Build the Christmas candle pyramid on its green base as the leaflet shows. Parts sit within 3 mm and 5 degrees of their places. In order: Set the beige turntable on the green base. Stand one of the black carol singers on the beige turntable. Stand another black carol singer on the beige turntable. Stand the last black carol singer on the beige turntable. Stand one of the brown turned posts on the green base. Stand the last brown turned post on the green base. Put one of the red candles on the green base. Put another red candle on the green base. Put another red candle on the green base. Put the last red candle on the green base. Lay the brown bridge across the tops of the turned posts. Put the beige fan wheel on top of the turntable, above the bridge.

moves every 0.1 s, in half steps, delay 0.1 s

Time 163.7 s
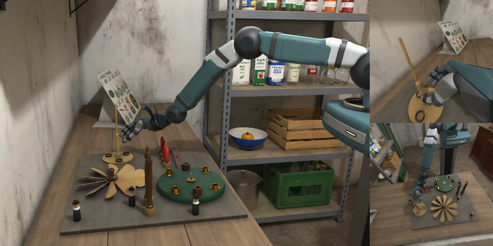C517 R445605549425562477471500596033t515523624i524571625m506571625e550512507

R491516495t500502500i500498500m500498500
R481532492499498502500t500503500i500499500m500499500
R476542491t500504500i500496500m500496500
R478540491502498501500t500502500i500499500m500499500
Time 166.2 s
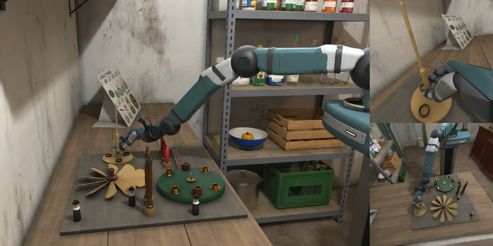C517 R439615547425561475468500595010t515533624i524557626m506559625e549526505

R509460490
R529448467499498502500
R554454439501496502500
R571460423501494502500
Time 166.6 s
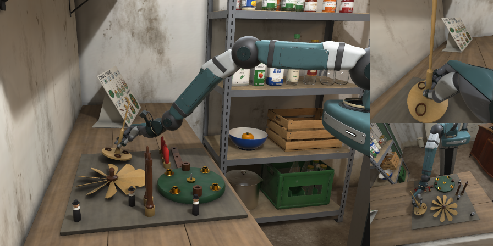C517 R442609544425561475468500595009t515534624i523556625m506559625e549517505

R579468417500494500500
R581476418500494500500
R583480419500492500500
R585484419500492500500
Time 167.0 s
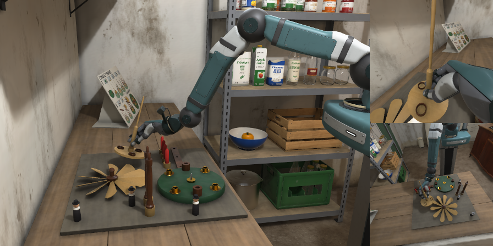C517 R458602529425560472464499593009t515534624i523556625m506559625e551498500

R589486420499492498500
R590490423499492498500
R590492425499492498500
R591496427499492498500
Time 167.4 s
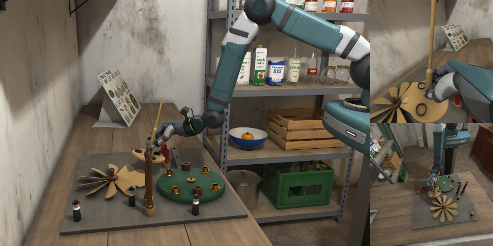C517 R477599513427561469460499592009t515534624i523556625m506559625e554486495

R593498428499492498500
R592502432501492496500
R588506437501492496500
R570508448501492496500
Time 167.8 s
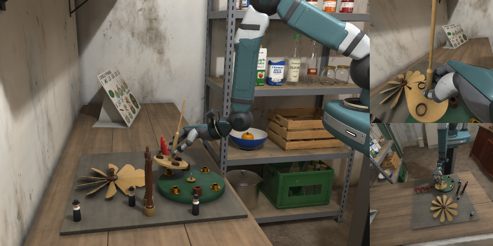C517 R496598500430562465455500589009t515534624i523556625m506559625e556480491

R551510461501494496500
R530512476501496496500
R517512486501496498500
R506508493501498498500
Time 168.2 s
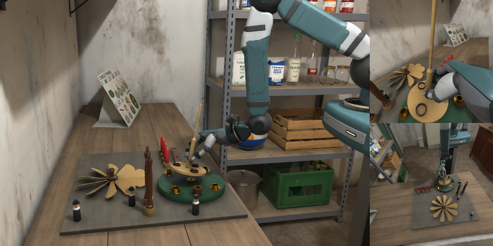C517 R508600492433564463451500587009t515534624i523556625m506559625e556481488

R503502497
hold
hold
R498500499503498497500
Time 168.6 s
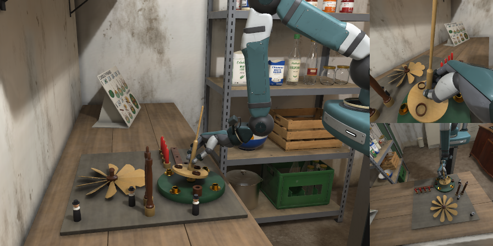C517 R509601491434565462451500587009t515534624i523556625m506559625e555481488

R498500499507494492500
R496498499510490486500
R496496499513488485500
R496498499512490487500
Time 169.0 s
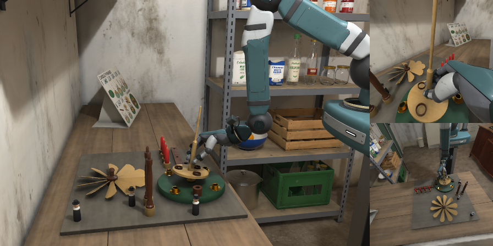C517 R508601491439570463448499585009t515534624i523556625m506559625e556479487

R498498499510490488500
R498500499507494492500
R498500499504496493500
R500500500
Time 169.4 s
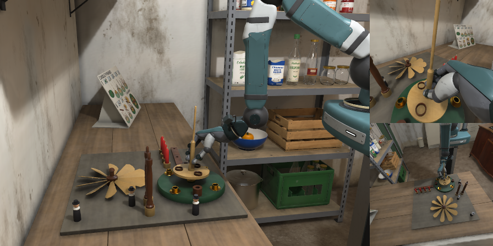C517 R508601491447577464442497581009t515534624i523556625m506559625e559475487

hold
hold
hold
R498500499505496497500
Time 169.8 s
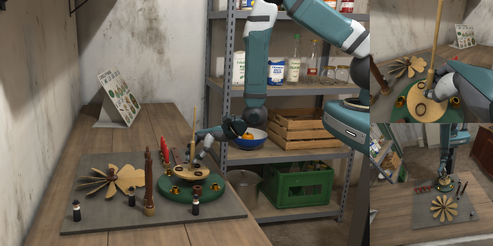C517 R508601491449578465441498581009t515534624i523556625m506559625e559475486

R498500499507492496500
R498500499507492496500
R498500499505494497500
R498502499
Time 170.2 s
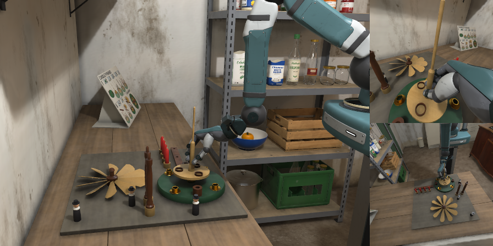C517 R508601491452581466438496578009t515534624i523556625m506559625e560474486

R500506500
R500512500500500500500
R500516500
R500520500
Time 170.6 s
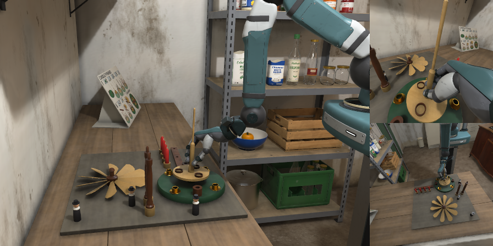C517 R508603491453582466437495577009t515534624i523556625m506559625e559475486

R502520501
R502518501
R500514500
hold
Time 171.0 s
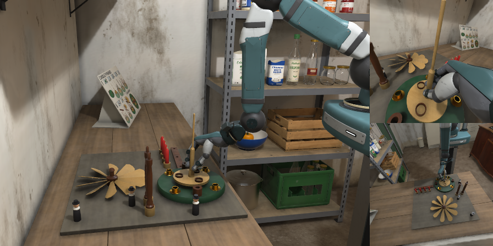C517 R508607491453582466437496578009t515534624i523556625m506559625e556479487

R500502500
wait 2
Rt500501500i500499500
Rt499500500i500500501m500499500
Rt500498500i500502500m500502500
Rt500496500i500505500m500505500
Rt500495500m500505500
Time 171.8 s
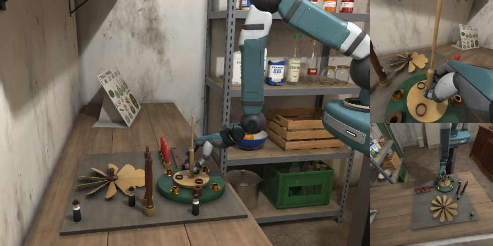C517 R508608491453582466437495578010t515533624i524557626m506559625e556480487

Rt500497500i500507500m500504500
hold
hold
R505492504t500498500i500503500m500502500
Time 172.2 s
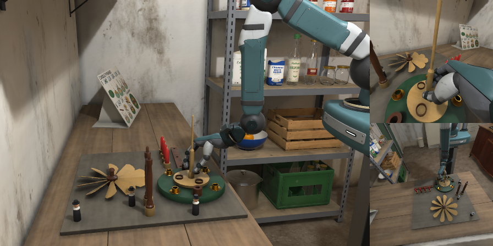C517 R508608491453582466437495578020t515529624i523563625m506564625e556480487

R514476510500504500500
R524458518500506500500t500493500i500507500m500507500
R533448522501506498500
R543456509504500493500
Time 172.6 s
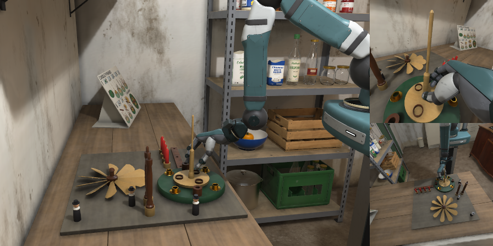C517 R510603493452582467439495579025t515527624i523567625m506567625e559476488

R555476483510488486500
R551496455514476481500
R533510433512468481500
R511516416509466484500
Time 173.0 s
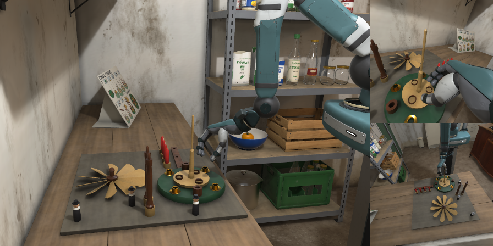C517 R521598490461587470433496574034t515522624i523572625m506572625e566467486

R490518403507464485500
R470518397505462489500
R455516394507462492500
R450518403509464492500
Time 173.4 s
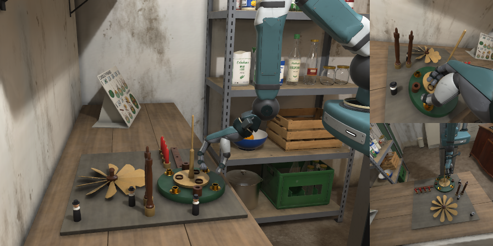C517 R521601472478592468416499555035t515522624i523572625m506572625e564467475

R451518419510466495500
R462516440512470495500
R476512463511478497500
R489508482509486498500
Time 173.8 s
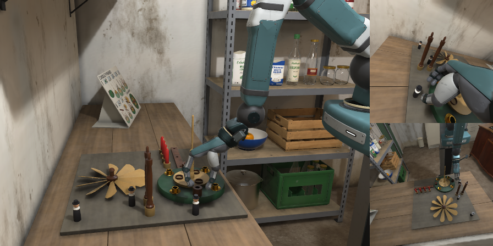C517 R512605456490595471406500533035t515522624i523572625m506572625e561469466

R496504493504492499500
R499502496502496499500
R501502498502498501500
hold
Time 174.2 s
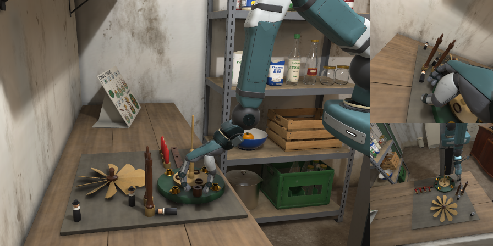C517 R510607454493597475403500526035t515522624i523572625m506572625e561470464

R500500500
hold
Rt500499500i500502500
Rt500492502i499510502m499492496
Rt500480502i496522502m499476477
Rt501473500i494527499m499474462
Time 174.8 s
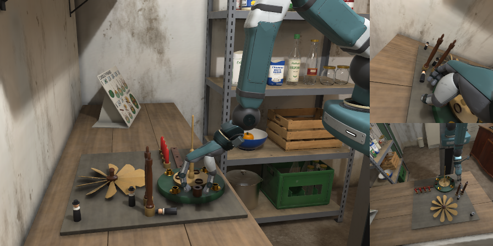C517 R510607454493597475403500525037t515520624i523575626m506570624e560471464

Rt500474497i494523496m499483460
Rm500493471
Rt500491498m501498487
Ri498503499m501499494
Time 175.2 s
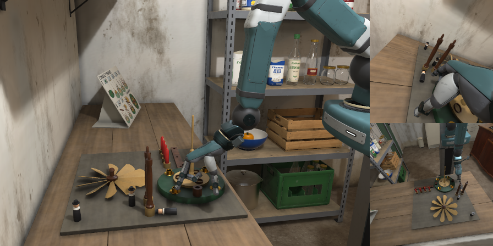C517 R510607454493597475403500525067t515491624i517603625m505544581e560471464

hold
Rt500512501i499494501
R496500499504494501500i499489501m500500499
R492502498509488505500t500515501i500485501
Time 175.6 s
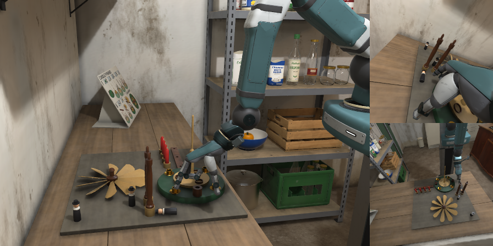C517 R510607454493597475403500525064t515494624i515602625m506543575e560471464

R488506498514480508500t500512500i500487500
R486508498519476512500t500513500i500487500
R482508497523472513500t500513500i500487500
R482508497523472513500t500512500i500487500
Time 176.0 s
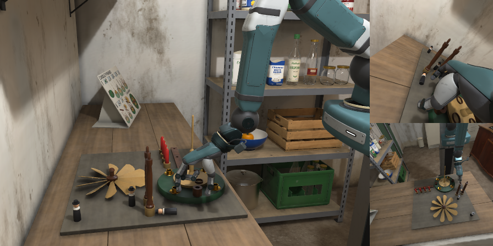C517 R508608454490598485401491510039t515509624i515584625m506543574e559472463

R482508497524472511500t500499500i500499500
R485506495525472514500t500502500i500498500m500500498
R485506495525472514500t500502500i500496500m500501500
R485508495525474514500t500503500i500495500m500500501
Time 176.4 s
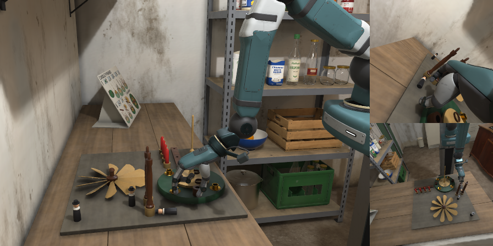C517 R504609453482598500402482488031t515515625i515578625m506543573e557475462

R483508495526474512500t500504500i500496500m500500501
R485508493526474512500t500501500i500499500
R485506493525474514500t500503500i500497500m500500498
R485506493527476514500t500500499i500501500m500501500
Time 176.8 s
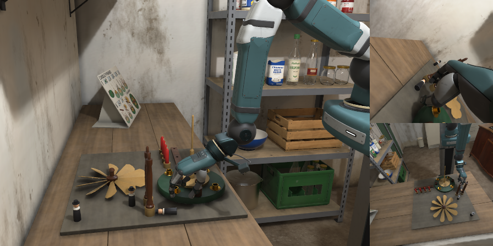C517 R500611453472595514408478466025t515518625i515573625m506543574e555479461

R485508493528476512500t500504500i500497500m500500499
R486506492528476512500t500501500i500499500m500500501
R488506492528476512500t500503500i500496500m500500499
R488506492527476514500t500501500i500501500m500500501
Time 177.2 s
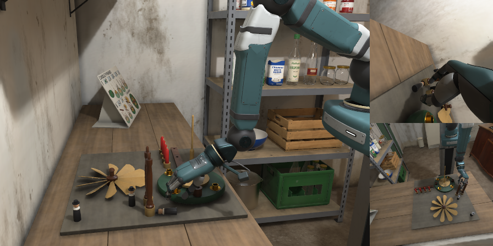C517 R497612452460588526418478447022t515521624i515572625m506544574e552483459

R490508493529476515500
R492508493529478513500
R492508493529478513500
R493508494529478513500
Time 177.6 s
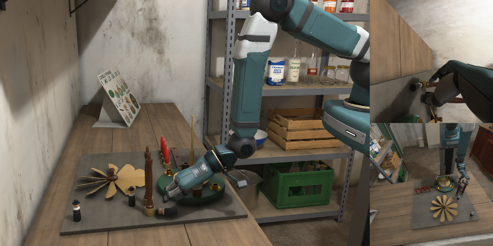C517 R494613451446577535430484430022t515522624i515573625m506544574e551487457

R495508494529480513500
R497508495526482512500
R499508498520486508500
R500506500517490507500
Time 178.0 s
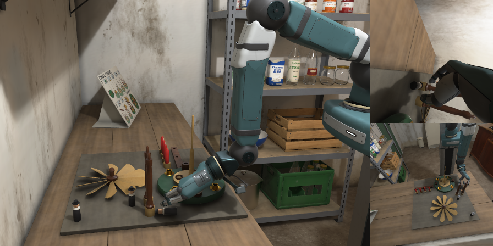C517 R492614450435564541442493419022t515522624i515573625m506544574e549491455

R500504500511494505500
R500502500506496502500
hold
R500500500
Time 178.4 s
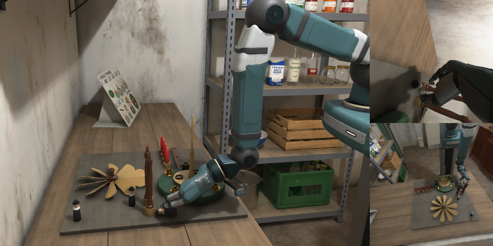C517 R492615450432559543446498416022t515522624i515573625m506544574e548493454

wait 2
R500512500
R502524501499500502500
R502532501
R502530501
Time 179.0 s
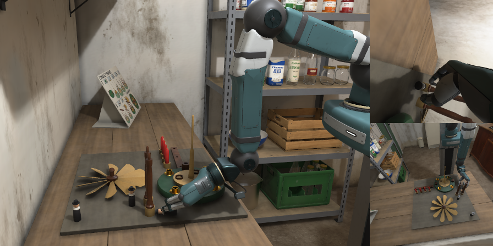C517 R492618450431559543446497416022t515522624i515573625m506544574e547495454

R501522498
R501514498
R500508500
hold
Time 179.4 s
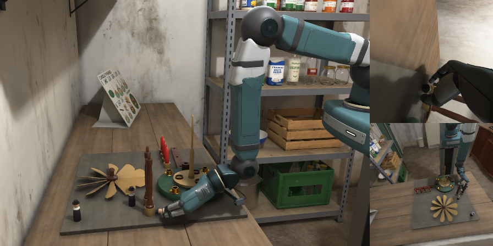C517 R493622450431559542446497416022t515522624i515573625m506544574e545500454

hold
Rt500505500i500495500
hold
hold
Rt500504500i500495500
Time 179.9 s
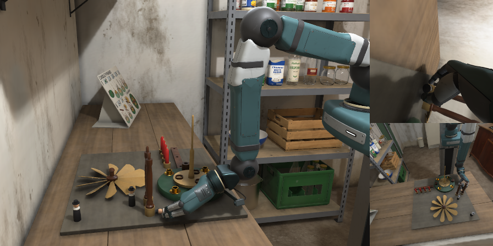C517 R492622450431559543446497416016t515525624i516569625m506544574e545501454

Rt500504500i500495500
Rt500504500i500495500
Rt500504500i500495500
Rt500504500i500495500
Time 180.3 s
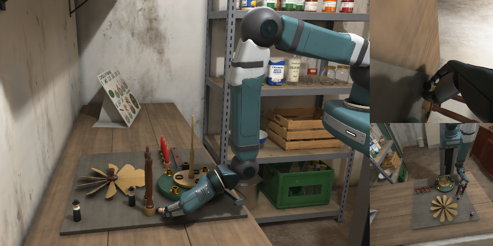C517 R492622450431559543446497416009t516529624i516564626m506544574e545501454

Rt499504500i500494500
Rt500502499i500497499
Rt500503499m500500498
R501498498497502495500m500500497
